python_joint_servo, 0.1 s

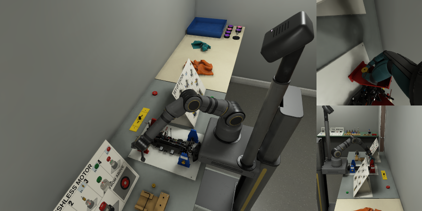R joints -30 52 12 81 121 -57 -116, 504 217 50, -17 -49 -86, 98 -1 -19, 5, tips 12 27 104, 15 52 105, 6 37 58. Torso joints 583. Base. Camera 74 822 1066, 32 -66 -68, -92 -39 -6
arm.servo_j([-0.522, 0.911, 0.216, 1.409, 2.113, -0.987, -2.033])
arm.gripper.move(0.005)
arm.move_thumb(0.012, 0.027, 0.104)
arm.move_index(0.015, 0.052, 0.105)
arm.move_middle(0.006, 0.037, 0.058)
torso.move(0.583)
base.move(0.000, 0.000, 0.000)

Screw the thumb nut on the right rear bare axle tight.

arm.servo_j([-0.855, 0.880, -0.060, 1.716, 1.610, -0.964, -1.165])
arm.gripper.move(0.000)
arm.move_thumb(0.015, 0.047, 0.096)
arm.move_index(0.017, 0.032, 0.097)
arm.move_middle(0.006, 0.037, 0.055)
torso.move(0.582)
